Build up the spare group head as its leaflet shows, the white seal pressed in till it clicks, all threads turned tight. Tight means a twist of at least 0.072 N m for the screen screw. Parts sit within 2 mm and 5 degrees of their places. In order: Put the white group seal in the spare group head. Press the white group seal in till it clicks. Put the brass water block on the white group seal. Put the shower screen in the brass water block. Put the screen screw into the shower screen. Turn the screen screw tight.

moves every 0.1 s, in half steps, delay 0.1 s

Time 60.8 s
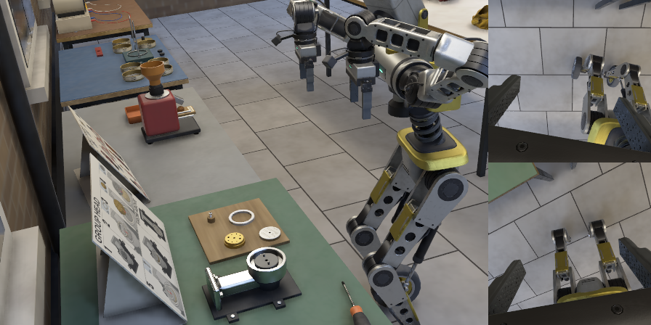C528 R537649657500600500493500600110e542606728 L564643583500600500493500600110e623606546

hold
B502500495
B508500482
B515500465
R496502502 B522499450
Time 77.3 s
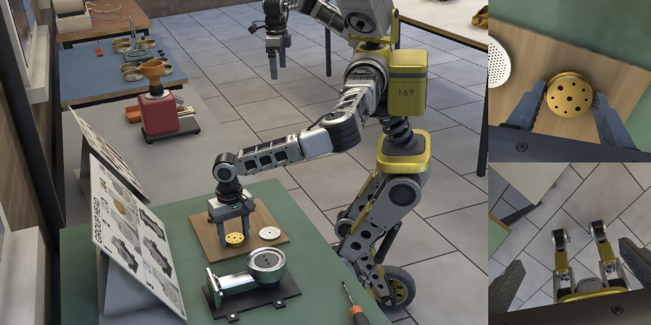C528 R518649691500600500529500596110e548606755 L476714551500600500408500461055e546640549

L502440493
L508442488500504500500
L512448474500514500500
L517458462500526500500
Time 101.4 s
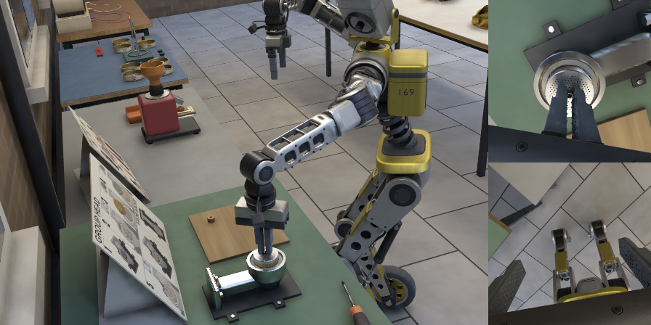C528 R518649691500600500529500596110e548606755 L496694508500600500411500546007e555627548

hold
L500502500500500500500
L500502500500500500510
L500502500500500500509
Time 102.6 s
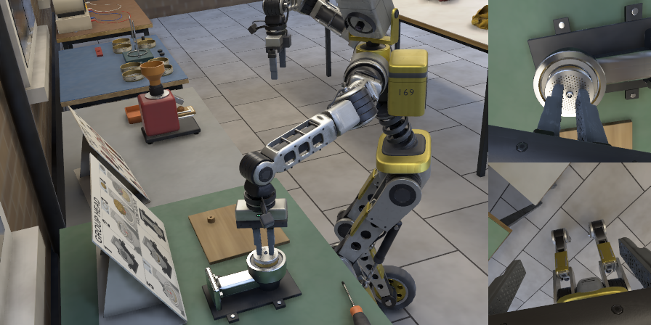C528 R518649691500600500529500596110e548606755 L496694508500600500401500489016e554626549

L500500500500388500500
L500500500500388500500
L500500500500390500500
L500500500500390500500
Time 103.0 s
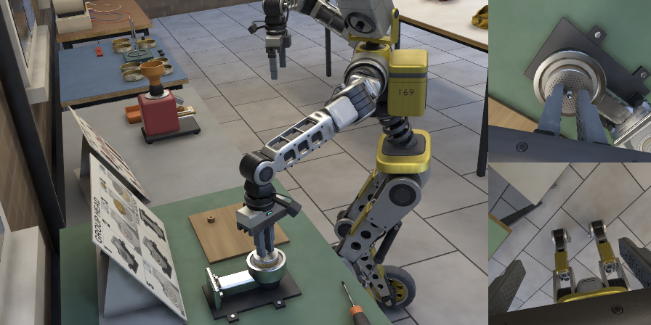C528 R518649691500600500529500596110e548606755 L496694508500600500441500420016e553624550

L500500500500388500500
L500498500500388500500
L500498500500388500500
L500500500500388500500
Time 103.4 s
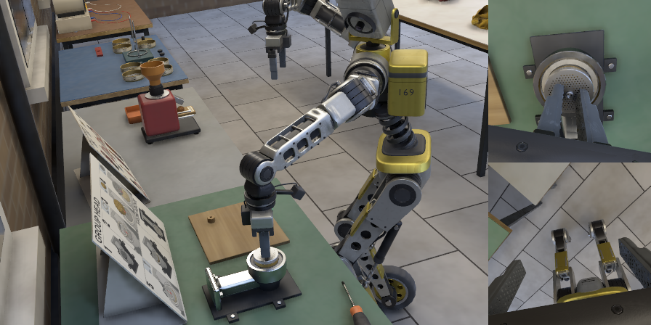C528 R518649691500600500529500596110e548606755 L496694508500600500519500402016e552621551

L500500500500390500500
L500500500500390500500
L500500500500388500500
L500500500500388500500
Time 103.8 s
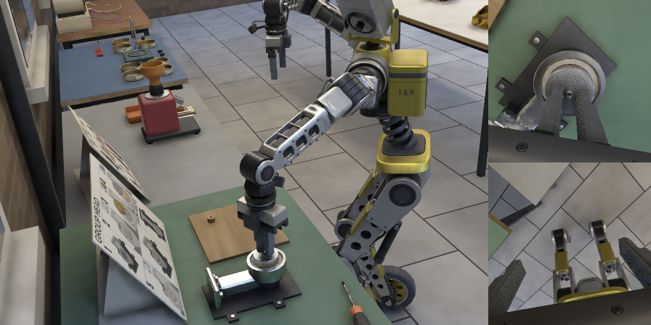C528 R518649691500600500529500596110e548606755 L496694508500600500585500447016e550618552

L502500499500388500500
L502500499502388499500
L500500500502390499500
L498500501500390500500
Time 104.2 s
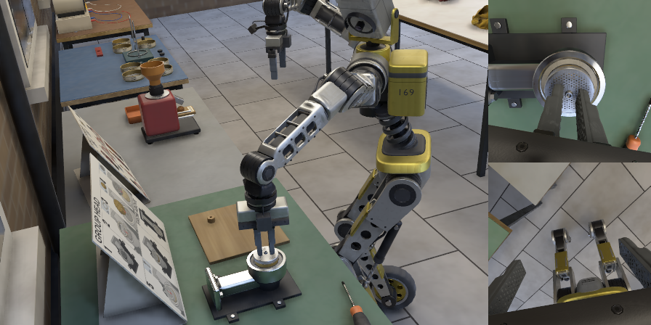C528 R518649691500600500529500596110e548606755 L496694508500600500596500526016e546616555

L501500502500396500500
L500498500500434500500
hold
L500500500500496500500
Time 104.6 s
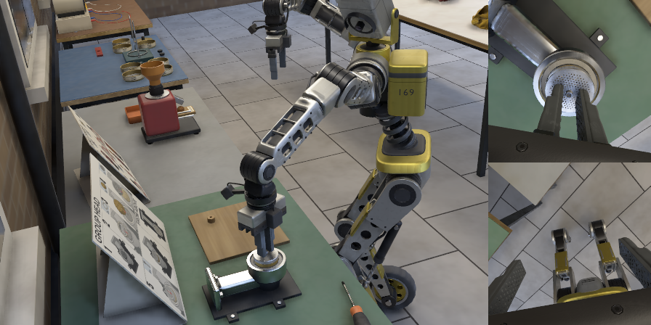C528 R518649691500600500529500596110e548606755 L496694508500600500565500576016e544614556

hold
hold
L500500500500502500484
hold
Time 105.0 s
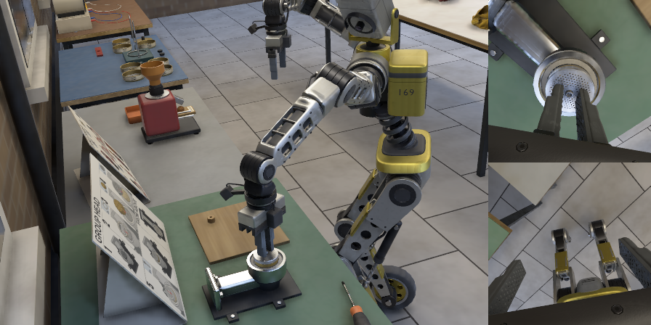C528 R518649691500600500529500596110e548606755 L496694508500600500565500576016e544614556

hold
hold
L501502502500506500500
L501502502500544500500
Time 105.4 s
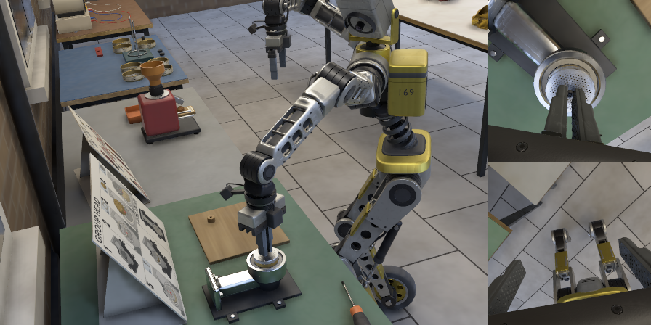C528 R518649691500600500529500596110e548606755 L496694508499600500565501576007e545614556

L501502502502584499500
L501502502502604499500
L501502502500608500500
L501502502500608500500
